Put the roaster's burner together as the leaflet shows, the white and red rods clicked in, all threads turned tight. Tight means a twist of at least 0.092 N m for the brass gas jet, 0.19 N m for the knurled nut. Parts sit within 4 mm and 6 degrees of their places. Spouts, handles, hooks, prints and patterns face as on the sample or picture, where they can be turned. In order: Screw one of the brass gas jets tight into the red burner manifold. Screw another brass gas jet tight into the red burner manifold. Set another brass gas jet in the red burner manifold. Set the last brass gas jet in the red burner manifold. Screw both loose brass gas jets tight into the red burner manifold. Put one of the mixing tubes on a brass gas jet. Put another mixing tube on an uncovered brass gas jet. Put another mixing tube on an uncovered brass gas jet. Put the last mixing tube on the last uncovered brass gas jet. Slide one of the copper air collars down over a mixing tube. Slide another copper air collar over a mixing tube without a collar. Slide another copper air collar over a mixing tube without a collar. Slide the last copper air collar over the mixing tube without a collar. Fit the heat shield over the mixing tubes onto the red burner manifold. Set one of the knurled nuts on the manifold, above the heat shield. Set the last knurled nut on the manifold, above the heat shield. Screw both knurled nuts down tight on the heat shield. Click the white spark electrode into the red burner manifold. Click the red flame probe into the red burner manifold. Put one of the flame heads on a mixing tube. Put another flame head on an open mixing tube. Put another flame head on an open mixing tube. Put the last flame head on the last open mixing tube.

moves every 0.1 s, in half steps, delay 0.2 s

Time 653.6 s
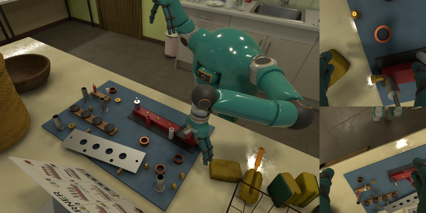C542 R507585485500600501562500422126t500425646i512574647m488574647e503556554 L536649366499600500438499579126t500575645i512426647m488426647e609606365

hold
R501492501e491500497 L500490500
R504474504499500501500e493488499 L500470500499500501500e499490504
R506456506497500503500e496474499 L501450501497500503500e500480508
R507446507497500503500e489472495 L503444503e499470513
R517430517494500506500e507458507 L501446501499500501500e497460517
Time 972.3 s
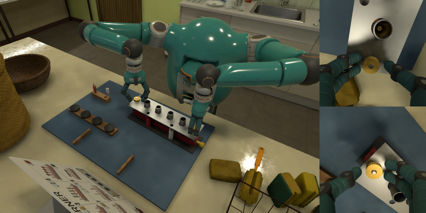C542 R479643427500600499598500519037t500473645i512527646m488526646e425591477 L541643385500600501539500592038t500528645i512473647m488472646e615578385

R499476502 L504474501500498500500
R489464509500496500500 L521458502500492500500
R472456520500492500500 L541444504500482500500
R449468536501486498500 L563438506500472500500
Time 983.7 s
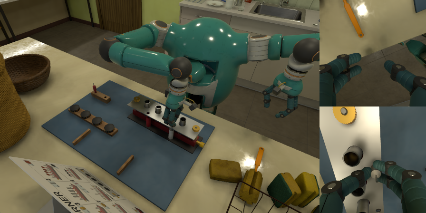C542 R519642391498600498439497421002t500491643i512508646m488511645e458591433 L611624391499600501447499585037t500528646i512473647m488474646e679573422

hold
hold
hold
Rt500514493i500489495m500488495
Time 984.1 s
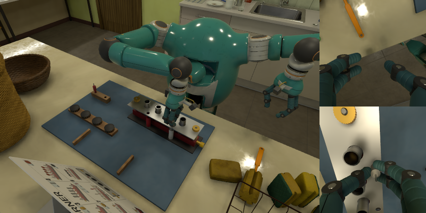C542 R519642391498600498439498421002t500490644i512508646m488511646e458590432 L611624391499600501447499585037t500528646i512473647m488474646e679573423

Rt500505498i500496499m500496499
Rt500499500i500501500m500501500
Rt500498500i500502500m500502500
Rt500497499i500503499m500503499
Rt500496500i500504500m500504500
Rt500493501i500509500m500506500
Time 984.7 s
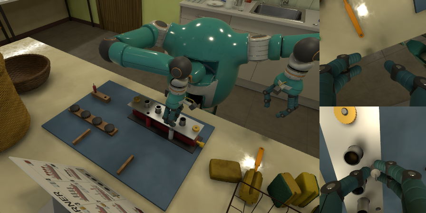C542 R519642391498600498439498421006t500488645i512510647m488513647e458590433 L611624391499600501447499585037t500528646i512473647m488474646e679573423

Ri500509500
Rm500503500
Ri500502500
R501500498i500499500
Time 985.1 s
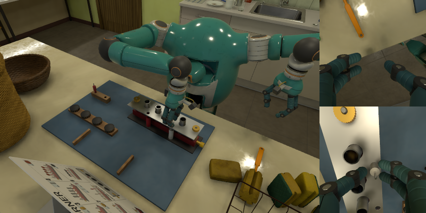C542 R518641391498600498439497421020t500482645i512519646m488519646e458590433 L611624391499600501447499585037t500528646i512473647m488474646e679573423

R501490498
R500478500
R500462500
R496452502
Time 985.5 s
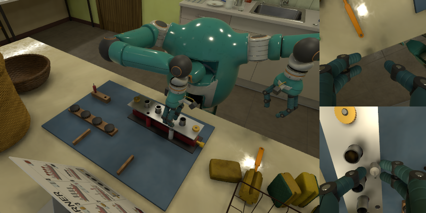C542 R518640391498600498439497421021t500481645i512519646m488519646e458589433 L611624391499600501447499585037t500528646i512473647m488474646e679573423

R478446514500502500500
R457450531
R435468546501502498500
R422488556e429492566
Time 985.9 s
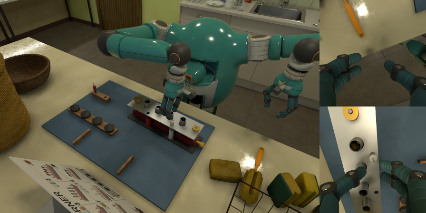C542 R515629393498600498439497421021t500481645i512519646m488519646e457584434 L611624391499600501447499585037t500528646i512473647m488474646e679573423

R415498561503502499500
R415500561503502499500
R415502561501502498500
R414500560501502498500
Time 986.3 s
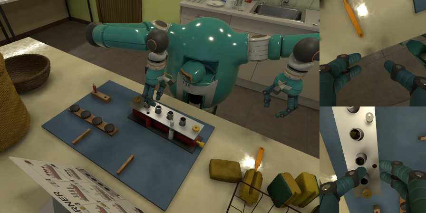C542 R498626406499600498438498422021t500481645i512519646m488519646e443582448 L611624391499600501447499585037t500528646i512473647m488474646e679573423

R417500560501504498500
R417500560
R417500560503502499500e467486610
R415500558503502499500
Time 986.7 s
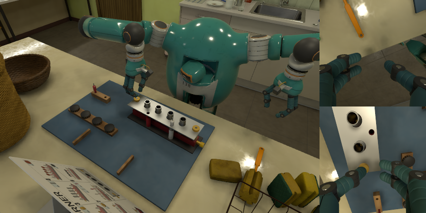C542 R480626419500600498436498423021t500481645i512519646m488519646e430583469 L611624391499600501447499585037t500528646i512473647m488474646e679573423

R415500561501502498500
R415502561
R415504561501502498500
R415508558
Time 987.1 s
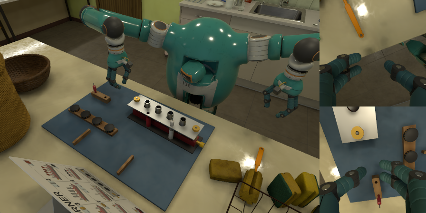C542 R461626433500600499435499424021t500481645i512519646m488519646e425580494 L611624391499600501447499585037t500528646i512473647m488474646e679573423

R418518558502502501500
R419528559502504501500
R422538556
R428542550501502498500
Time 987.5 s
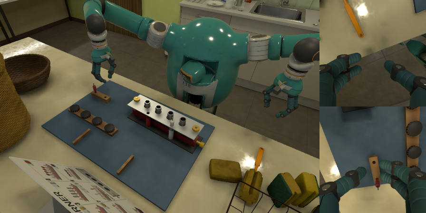C542 R445628444501600499434500425021t500481645i512519646m488519646e428576516 L611624391499600501447499585037t500528646i512473647m488474646e679573423

R439540544
R451534537500502500500e514496529
R466524525
R478514514
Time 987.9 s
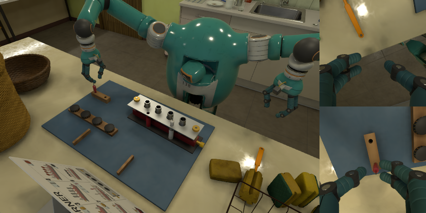C542 R428638456502600500433501426021t500481645i512519646m488519646e433571529 L611624391499600501447499585037t500528646i512473647m488474646e679573423

R487508508
hold
hold
hold
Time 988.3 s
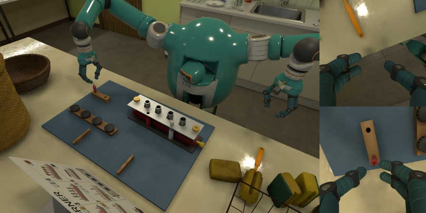C542 R424640459501600500432501426021t500481645i512519646m488519646e435571532 L611624391499600501447499585037t500528646i512473647m488474646e679573423

hold
R502512501
R502528501
R501542503499500502500
R499550502
R499540502499500502500
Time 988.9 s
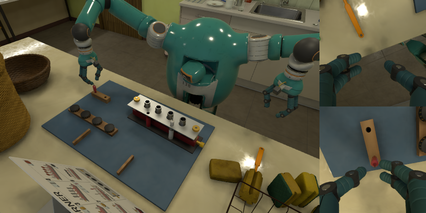C542 R424643459501600500432501426021t500481645i512519646m488519646e434571531 L611624391499600501447499585037t500528646i512473647m488474646e679573423

R500526500
R500512500
R500504500
hold
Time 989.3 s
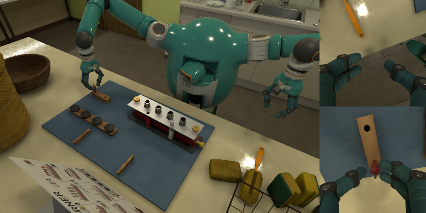C542 R424652460500600499432500426021t500481645i512519646m488519646e434572530 L611624391499600501447499585037t500528646i512473647m488474646e679573423

hold
Rt500505500i500495500m500495500
hold
Rt500505500
Rt500505500i500495500m500495500
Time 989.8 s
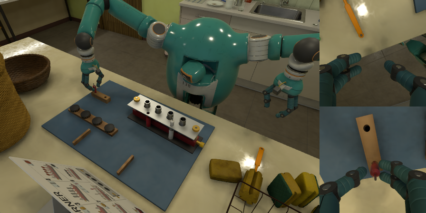C542 R424652460500600499432500426017t500483645i512517647m488517647e434572530 L611624391499600501447499585037t500528646i512473647m488474646e679573423

Rt500505500i500495500m500495500
Rt500505500i500495500m500495500
Rt500502499i500498499m500498499
Rt500508496i500495497m500494497
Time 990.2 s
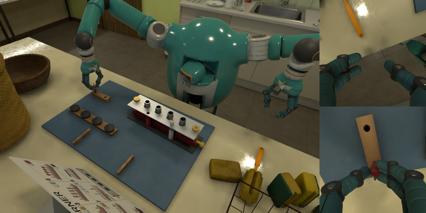C542 R424652459500600499432499426008t500488646i512512647m488513647e434572530 L611624391499600501447499585037t500528646i512473647m488474646e679573423

Rt500513493i500491495m500490495
Rt500515493i500489496m500489496
R500496500m500489496
R500486500t500513494
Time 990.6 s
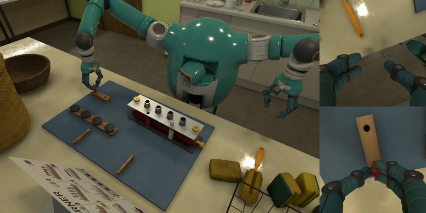C542 R424652459500600499432499426005t500489645i512511646m488512646e434572530 L611624391499600501447499585037t500528646i512473647m488474646e679573423

R500472500i500490496
R500460500m500489495
R513444492
R534430475500498500500
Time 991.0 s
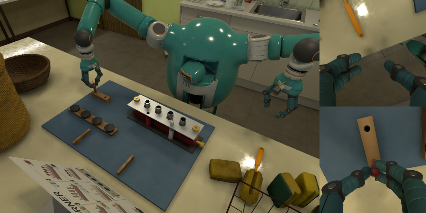C542 R424648459500600499432499426004t500490645i512510646m488512646e434571531 L611624391499600501447499585037t500528646i512473647m488474646e679573423

R553426461500496500500
R564430451
R573442445500498500500
R581458441500496500500
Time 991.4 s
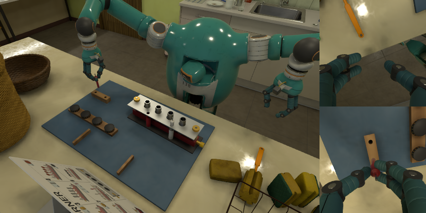C542 R432633454500600499434499425004t500490645i512510646m488511646e434571529 L611624391499600501447499585037t500528646i512473647m488474646e679573423

R586474437
R587488435500498500500
R588496434500496500500e484522391
R590500435
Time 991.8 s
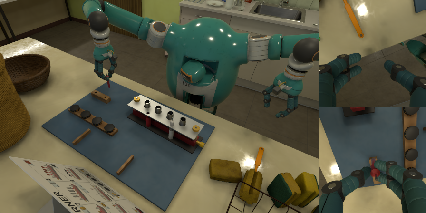C542 R450625440500600499435499424004t500490645i512510646m488511646e427576513 L611624391500600501447499585037t500528646i512473647m488474646e679573423

R588500437500498500500
R588502437500496500500
R588502437
R588506437498498499500
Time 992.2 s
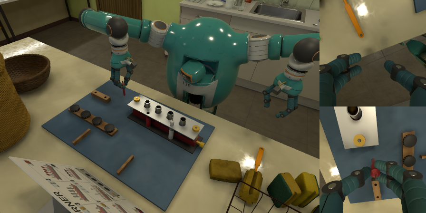C542 R469625426500600499437499423004t500490645i512510646m488511646e425581488 L611624391500600501447499585037t500528646i512473647m488474646e679572423

R580508443498498499500e539504406
R567510451500496500500
R551508464
R536504476
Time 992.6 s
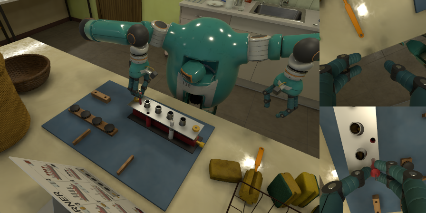C542 R488626413500600499438499421004t500490645i512510646m488511646e432584464 L611624391500600501447499585037t500528646i512473647m488474646e679573423

R519504486
R506502494
R500500500497500501500
hold
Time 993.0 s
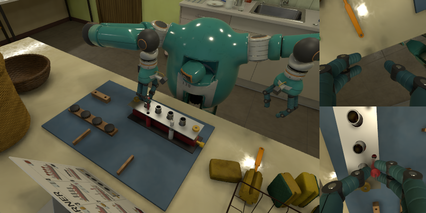C542 R494627408500600499439499421004t500490645i512510646m488511646e438584454 L611624391499600501447499585037t500528646i512473647m488474646e679573423

R500500500
R500504500
R500512500497500501500
R500516500494500501500
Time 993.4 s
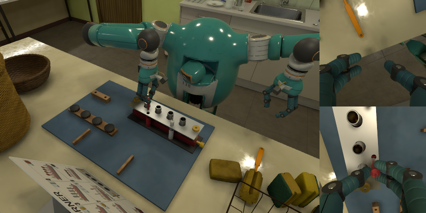C542 R494627408500600498439498421004t500490645i512510646m488511646e438584454 L611624391499600501447499585037t500528646i512473647m488474646e679573423

R500514500
R498512499497500501500
R500510500
R500508500
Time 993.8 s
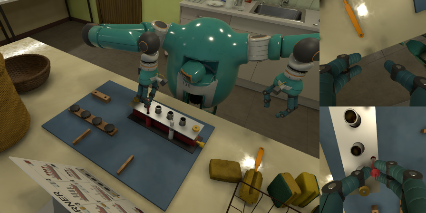C542 R494630408499600496439496421004t500490645i512510646m488511646e437586455 L611624391499600501447499585037t500528646i512473647m488474646e679573423

R500508500
R500510500
R500512500
R500514500
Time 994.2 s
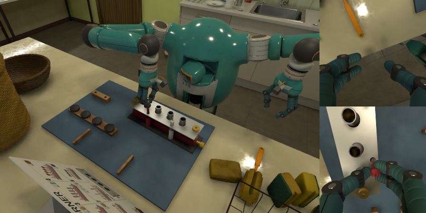C542 R494632408499600495439495421004t500490645i512510646m488511646e437587455 L611624391499600501447499585037t500528646i512473647m488474646e679573423

R500518500
R500524500
R500530500
R499528502
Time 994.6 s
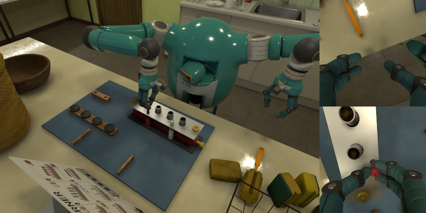C542 R494636408499600495439495421004t500490645i512510646m488511646e436588455 L611624391499600501447499585037t500528646i512473647m488474646e679573423

R499516502
R500506500
hold
hold
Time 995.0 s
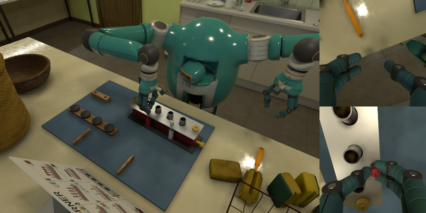C542 R494641408499600495439495421004t500490645i512510646m488511646e436591455 L611624391499600501447499585037t500528646i512473647m488474646e679573423

R500500500
hold
R500502500t500517492i500486494m500485494
R500506500t500518491i500486493m500484493
R500510500i500485493
R500514500t500519490
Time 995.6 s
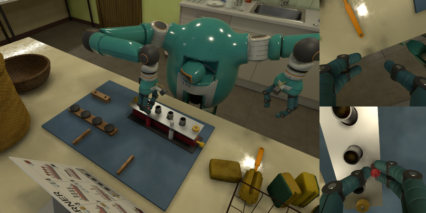C542 R494641408499600495439495421004t500490645i512510646m488511646e436591455 L611624391499600501447499585037t500528646i512473647m488474646e679573423

R500518500
R499524502
R499528502
R497528501
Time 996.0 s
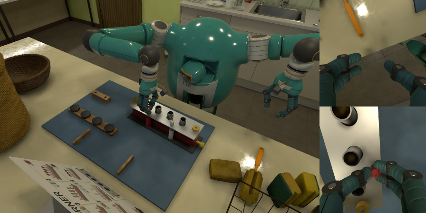C542 R494642408499600494439495421002t500491644i512510646m488511646e436592455 L611624392499600501447499585037t500528646i512473647m488474646e679573423

R498530499
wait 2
R497532501
R497534501
hold
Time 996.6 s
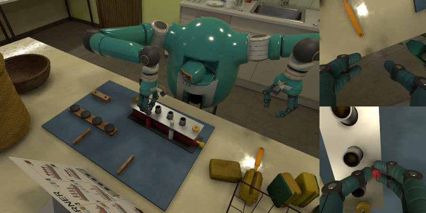C542 R494643408499600494439494421002t500491643i512510645m488511645e436592455 L612624392499600501447499585037t500528646i512473647m488474646e679573422

hold
R497524498
R497514498
R497502498
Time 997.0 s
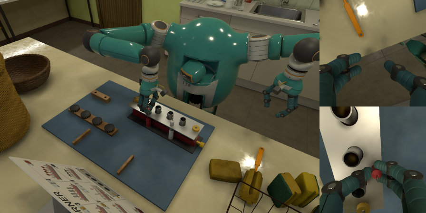C542 R494643408499600493439494421002t500492643i512510645m488511645e436592455 L612624392499600501447499585037t500528646i512473647m488474646e679573422

R498494499e501488503
R498494499
hold
hold
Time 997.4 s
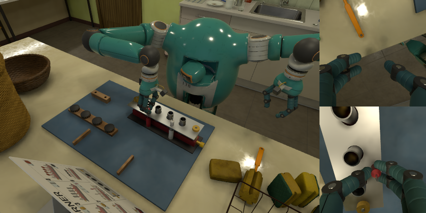C542 R494642408499600495439495421002t500491644i512510646m488511646e436591455 L611624391499600501447499585037t500528646i512473647m488474646e679573422

hold
Rt500518491i500486494m500485493
Rt500511494i500491496m500490495
Rt500499499i500501499m500500499
Rt500491501i500508500m500507500
Rt500490502i500509501m500508501
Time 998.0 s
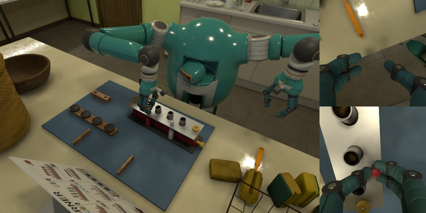C542 R494642408499600495439495421003t500491644i512510646m488511646e436591455 L611623391499600501447499585037t500528646i512473647m488474646e679573423

Rt500490502i500509501m500507501
Rt500496501i500504501
Rt500499500i500501500m500501500
R500500500
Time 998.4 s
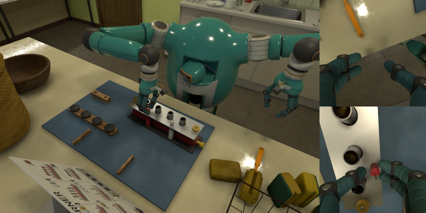C542 R494641408499600495439495421022t500480646i512519647m488519647e436590455 L611624391499600501447499585037t500528646i512473647m488474646e679573423

R500492500
R500480500
R500464500
R494450498
R464446493
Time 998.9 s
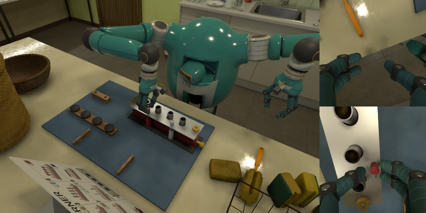C542 R494639408499600495439495421022t500480646i512519647m488519647e436589455 L611624391499600501447499585037t500528646i512473647m488474646e679573423

R438454488503498499500
R453474490
R483492496
hold
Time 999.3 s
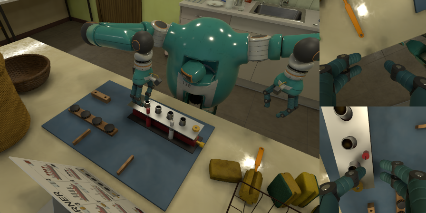C542 R487628407499600495440496420022t500480646i512519647m488519647e435585459 L611624391499600501447499585037t500528646i512473647m488474646e679573423

hold
hold
hold
R453498490500498500500t500492500i500508500m500508500
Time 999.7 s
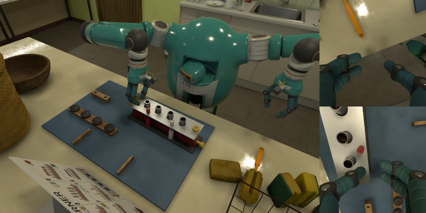C542 R485627406499600496440496420022t500480646i512519647m488519647e434585459 L611624391499600501447499585037t500528646i512473647m488474646e679573423

R408498479501496498500t500485500i500515500m500515500
R392512478504494498500
R400534481503494499500
R420560482503496499500
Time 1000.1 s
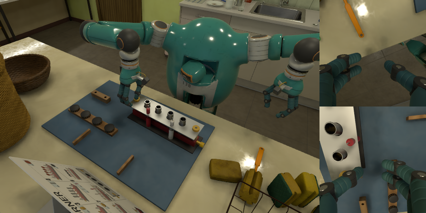C542 R475627404500600496441497419035t500473646i512526647m488525647e432586464 L612624391499600501447499585037t500528646i512473647m488474646e679573423

R440580486503496499500
R458582491502496501500e491524513
R470570494500496500500
R481548497
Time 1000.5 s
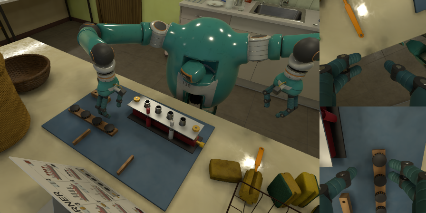C542 R457639400501600499444500417052t500465646i512534647m488534647e428591468 L611624391499600501447499585037t500528646i512473647m488474646e679573423

R488532499
R496516499
hold
hold
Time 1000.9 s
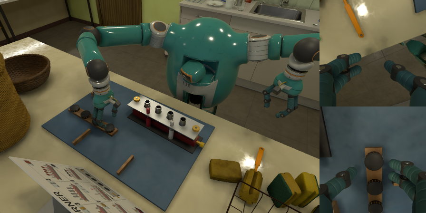C542 R452650400501600499446500416052t500465646i512534647m488534647e427595470 L611624391499600501447499585037t500528646i512473647m488474646e679573423

hold
R499510497
R499522497500498500500
R501534498
R500540500503500499500
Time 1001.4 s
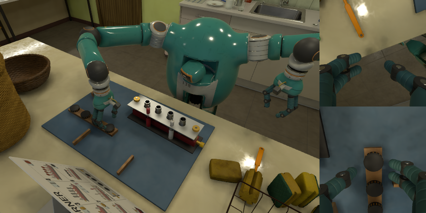C542 R452652399501600499446500416052t500465646i512534647m488534647e427596470 L611624391499600501447499585037t500528646i512473647m488474646e679573423

R500536500
R500524500
hold
R500502500
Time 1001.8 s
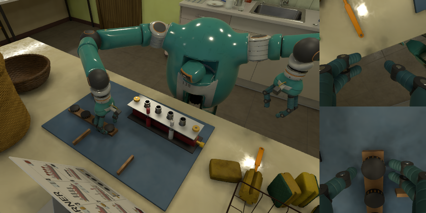C542 R452659399502600500446501416052t500465646i512534647m488534647e428599469 L611624391499600501447499585037t500528646i512473647m488474646e679573423

hold
hold
Rt500505500i500496500m500495500
Rt500512500i500488500m500488500
Rt500512500i500488500m500488500
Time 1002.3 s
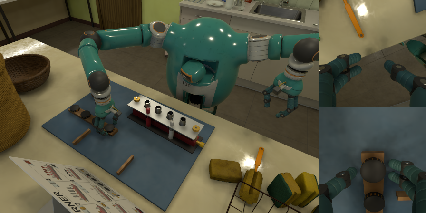C542 R452661399501600500446501416052t500465646i512534647m488534647e428600469 L611624391499600501447499585037t500528646i512473647m488474646e679573423

Rt500502500i500499500m500498500
Rt500503498i500500499m500498498
Rt500508497i500496498m500495498
Rt500511497i500493498m500492498
R500494500m500492498
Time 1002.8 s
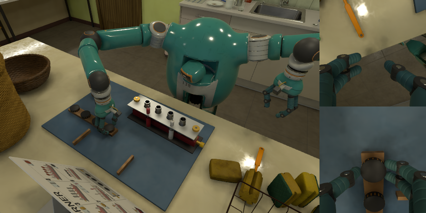C542 R452661399501600500446501416038t500472646i512527647m488527647e428600469 L611624391499600501447499585037t500528646i512473647m488474646e679573423

R500488500t500511497i500492498m500490498
R500478500
R503470499
R516446498
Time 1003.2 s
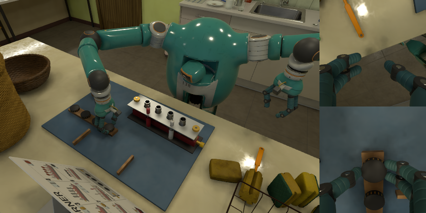C542 R452659399501600500446501416036t500474645i512527646m488527647e428599469 L611624391499600501447499585037t500528646i512473647m488474646e679573423

R531424497
R544410496
R555410496
R565412493
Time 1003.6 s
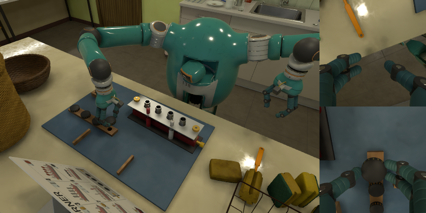C542 R455648399501600500446501416036t500474645i512527646m488527647e428595468 L611624391499600501447499585037t500528646i512473647m488474646e679573423

R575424493
R588444492
R599466492e537478448
R607486492499500502500e542484444
